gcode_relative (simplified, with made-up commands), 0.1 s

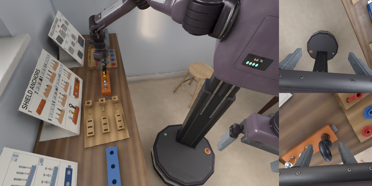R -58 -734 110, 0 0 -100, -100 -9 0, 59. L 375 -19 385, 0 0 -100, 0 -100 0, 110. Base. Camera 593 -226 730, -63 -22 -75, -39 92 5

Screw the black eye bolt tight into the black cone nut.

T1 G91 G1 X0.0 Y0.0 Z0.0 A-0.2 B-0.1 C6.7 S19.5
